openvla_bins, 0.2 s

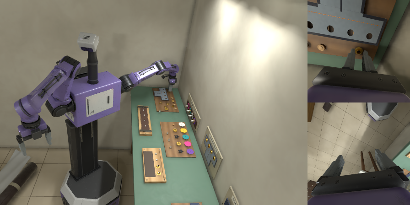R -504 189 991, -12 83 55, 72 -31 63, 94. L 150 -123 2146, -12 83 55, -10 -56 82, 24. Base. Camera 1099, 12 -83 -55

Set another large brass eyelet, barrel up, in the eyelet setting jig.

128 128 128 128 128 128 255 127 134 132 128 128 128 66 128 128 128
